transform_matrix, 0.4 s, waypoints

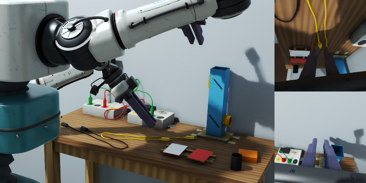R 588 -310 326, 77 -2 -64, -3 -100 0, 20. L 470 -213 64, 23 -60 -76, 93 36 0, 20. Base. Camera -644 -724 493, 86 44 -26, 46 -89 2
right matrix: 0.640 -0.032 0.768 0.588 -0.022 -0.999 -0.023 -0.310 0.768 -0.002 -0.640 0.326; gripper: 0.020
left matrix: -0.275 0.934 0.231 0.470 0.714 0.358 -0.602 -0.213 -0.645 -0.001 -0.765 0.064; gripper: 0.020
base: 0.000 0.000 0.000

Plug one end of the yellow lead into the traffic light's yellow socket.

right matrix: 0.638 -0.033 0.769 0.588 -0.023 -0.999 -0.024 -0.310 0.770 -0.002 -0.639 0.326
left matrix: -0.277 0.934 0.227 0.482 0.720 0.358 -0.595 -0.250 -0.637 -0.001 -0.771 0.019
